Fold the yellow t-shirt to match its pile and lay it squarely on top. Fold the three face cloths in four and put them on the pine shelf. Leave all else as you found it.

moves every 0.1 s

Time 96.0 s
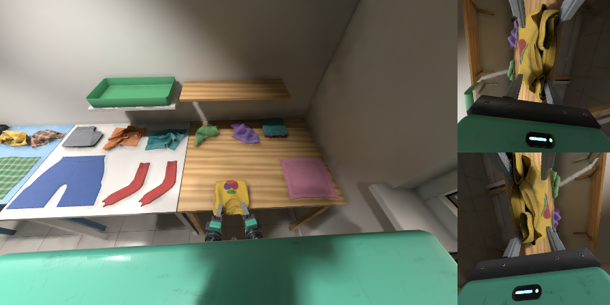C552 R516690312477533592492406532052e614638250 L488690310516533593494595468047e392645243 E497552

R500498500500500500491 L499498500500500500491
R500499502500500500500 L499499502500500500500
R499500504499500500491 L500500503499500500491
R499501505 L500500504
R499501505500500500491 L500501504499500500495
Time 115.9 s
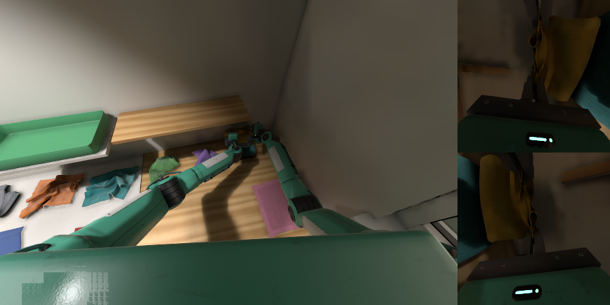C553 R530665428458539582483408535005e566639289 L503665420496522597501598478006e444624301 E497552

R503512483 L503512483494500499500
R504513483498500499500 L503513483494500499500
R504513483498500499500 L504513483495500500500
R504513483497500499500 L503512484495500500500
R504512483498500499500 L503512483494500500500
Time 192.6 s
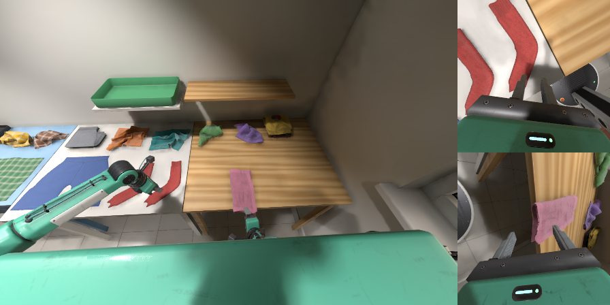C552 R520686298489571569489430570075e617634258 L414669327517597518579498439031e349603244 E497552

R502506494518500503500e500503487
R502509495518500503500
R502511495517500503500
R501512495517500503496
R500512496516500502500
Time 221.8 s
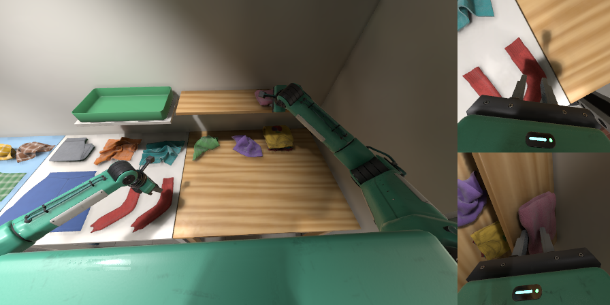C553 R554612421497562579497421562027e612603307 L414669327517597518579498439031e348603244 E497552

R501498493
R501498487
R502497480
R502496476
R503495473499500500500
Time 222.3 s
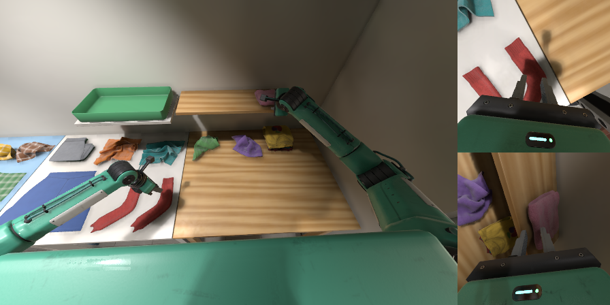C552 R555611412497562579497421562028e616603303 L414669327517597518579498439031e348603244 E497552

R502494472497500500500
R503488471496500500500
R502481470494500500500
R502475470494500500500
R501474473495499500500
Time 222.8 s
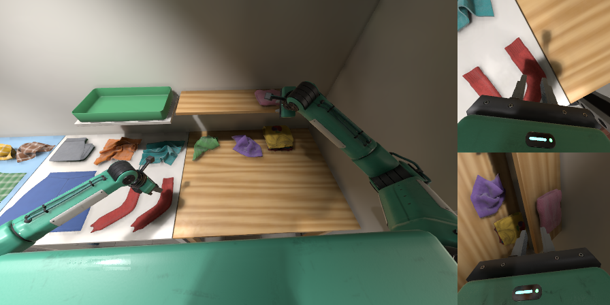C552 R555602397497568573497427568028e622600300 L414669327517597518579498439031e348603244 E497552

R502478478496500500500
R502483483497500500500
R501491491498500500500
hold
hold
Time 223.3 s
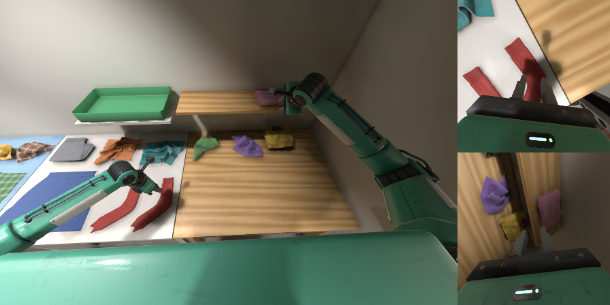C552 R556597391496571570497429571028e624597300 L414669327517597518579498439031e348603244 E497552

hold
hold
Re491512501
R500498499e481526500
Re472534500
Re469534499
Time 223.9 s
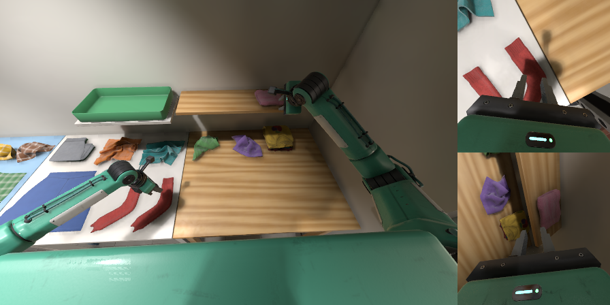C552 R555597391496571570497430571028e617606300 L414669327517597518579498439031e348603244 E497552

Re467533499
Re464532499
Re462529499
R501499499e464525499
Re477514500
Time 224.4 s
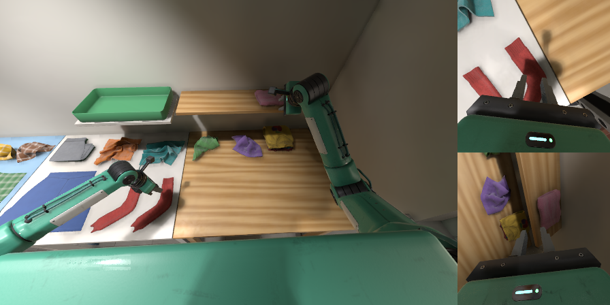C552 R556597391496571570497430571028e599622299 L414669327517597518579498439031e348603244 E497552

hold
hold
R507501503503498500503
R513503508506495501510
R519507513510493503500
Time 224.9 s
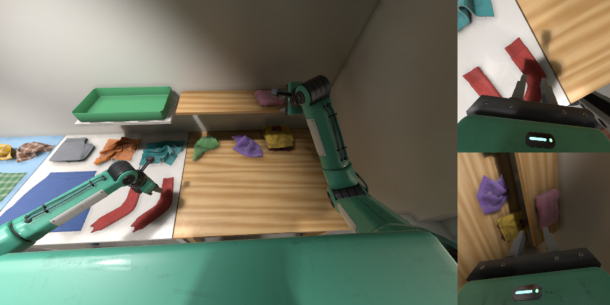C552 R557597392495569572496428569038e600624297 L414669327517597518579498439031e349603244 E497552

R523509517512491503506
R526510519513490503500
R526509520514489503507e516507477
R525510519514489504500e513506479
R525509519513490504506e513503483
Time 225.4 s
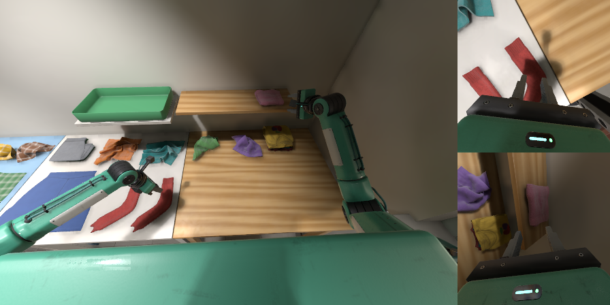C552 R570603404475549584488413547051e609628284 L414669327517597518579498439031e348603244 E497552

R524508518513491503500
R521507516512492502500
R517506512509494502500
R513503508506495502500
hold
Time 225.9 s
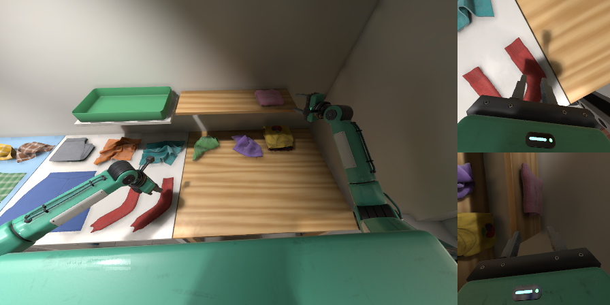C552 R580607411462533587487406530057e615626280 L414669327517597518579498439031e348603244 E497552

R502499500501499500503
hold
hold
hold
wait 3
R498500498
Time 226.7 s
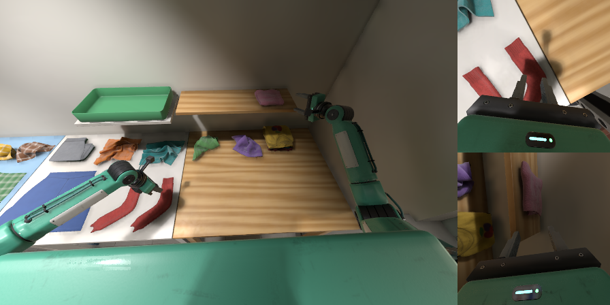C552 R581607412460531586487405528060e615626280 L414669327517597518579498439031e348603244 E497552

hold
hold
hold
R497499490500500500497 L509498505501500499500
R493500479499500499495 L519496512502499499500
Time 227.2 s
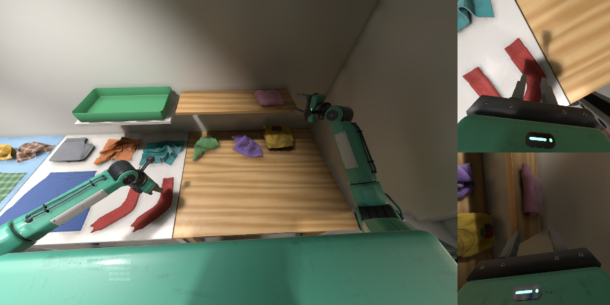C552 R580607411460531586487405528057e615626278 L416669328517597519579498439031e349604245 E497552

R489502467497500499500e502509481 L530495520503499498500
R486503459496500499497e501511476 L538494525504499497500
R483505457496500499500 L540495526504498497500
R483506457496500498497 L539496525504498498500
R482508457496500498500e501510473 L537497524504498498500
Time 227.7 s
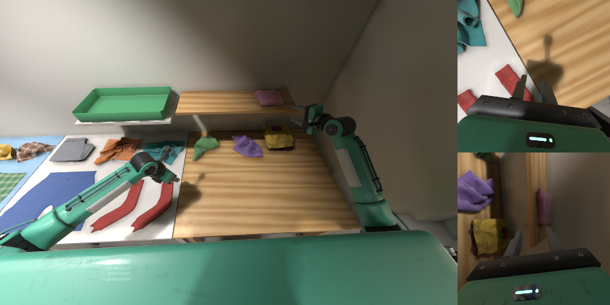C552 R572610391462538584484407534049e617632265 L434667341521595525581498441031e361617257 E497552

R482509457497500498500e498510473 L536497522504499497500
R481510458497499499500e498510473 L534499520504499497500
R481511460497498499497e498508474 L532499519503499498500
R481513461497498499500e496508473 L531500518503499499500
R481515461497499499500 L531500518503499499500
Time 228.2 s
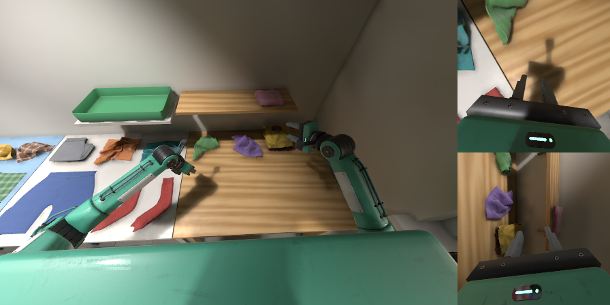C552 R563615371462543582482410539046e616637249 L451667351524592530582498442031e375625268 E497552

R480518460497499499500 L531501517503499498500
R480519461498499499497 L530501516502498498500
R480521462498499499500e489508467 L528503515502498499500
R479523462497498498500e486508466 L528503515503499499500
R479525463497498498500 L526503514503499498500
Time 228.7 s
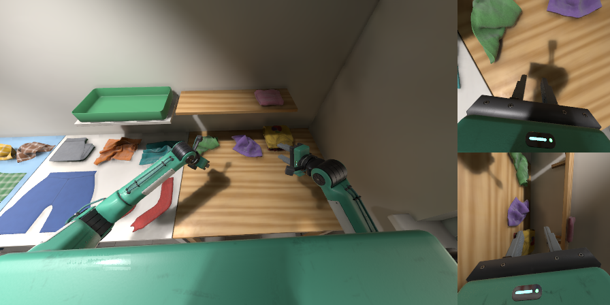C552 R551627348461548579479412543043e611641231 L469668362525590535583499444031e389630277 E497552

R479525464497499499497 L525504512503499498500
R480525467498499499500 L522505510
R482523471498499499500 L519505508502499499500
R486519478 L514503506502499499500
R489513484 L509502504
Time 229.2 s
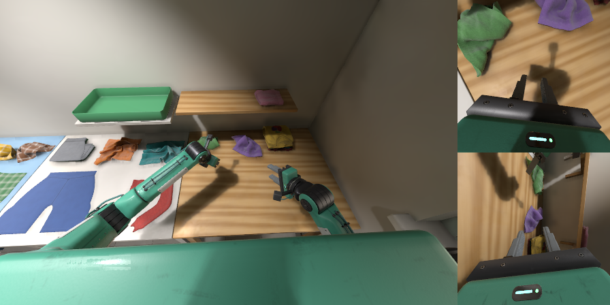C552 R542640333461552576476415546040e604642213 L480671367526588539584499446031e399633281 E497552

R494506491499500499500e493502492 L505500501
Re497502499
L499500499
hold
hold
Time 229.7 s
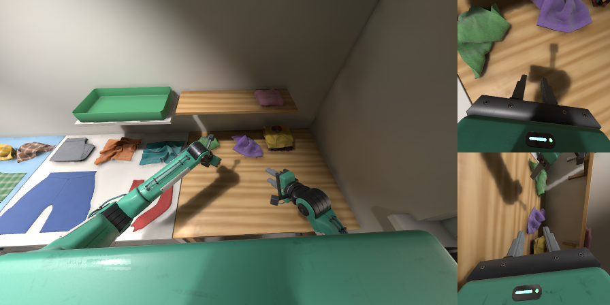C552 R540642331461553575476415547040e602642211 L481672368527588539584499446031e400633282 E497552

hold
L499499499
L498499499
hold
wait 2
B504499500
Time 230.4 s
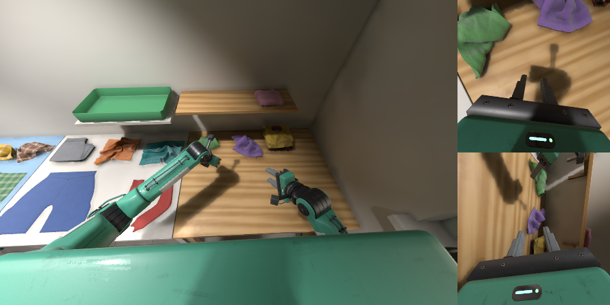C552 R540642331461553575476415547040e603642211 L481672368527588539584499446031e400633281 E497552

B515495500
B528491499
B533489499
B527491499
B513495500
